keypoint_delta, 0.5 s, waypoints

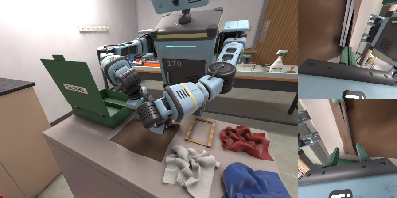R -45 349 575, 19 92 35, -44 40 -81, 53. L 66 378 521, 37 64 67, 31 -76 57, 2. Base. Camera 420, -2 44 90, 100 5 0

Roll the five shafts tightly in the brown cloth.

R528490545478537461458500424 L500500500501496503499503498
